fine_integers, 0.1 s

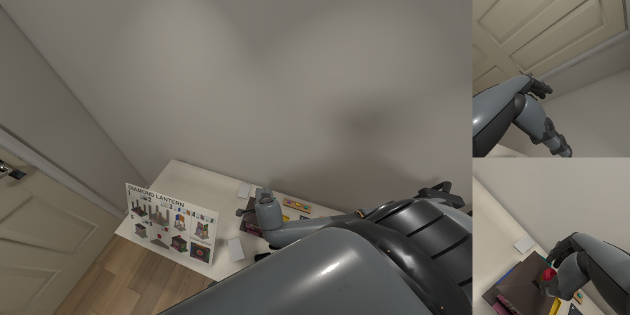R 341 -232 996, -1 -1 -100, 85 -52 0, 36, tips 17 21 123, 26 73 125, 6 73 124, -13 40 66. L 369 431 1447, 84 -54 5, -53 -81 25, 96, tips 17 13 122, 29 -106 123, 6 -107 125, -18 -107 121. Base. Head -23 51. Camera 119 -31 1666, 58 -25 -78, -40 -92 0
34099,-23235,99618,27346,15281,-194,3564,1693,2062,12319,2590,7296,12470,560,7256,12447,-1308,3989,6636,36946,43135,144743,18206,-2849,17708,9600,1685,1264,12196,2906,-10595,12350,560,-10687,12460,-1799,-10703,12098,0,0,0,-4096,8888

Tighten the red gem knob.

34000,-22997,99575,22819,21543,-84,3556,1692,2073,12320,2630,7369,12471,560,7261,12443,-1329,3996,6609,37001,43170,144689,18215,-2838,17702,9600,1683,1261,12196,2905,-10594,12350,560,-10686,12460,-1799,-10705,12098,-3,0,2,-4089,8888
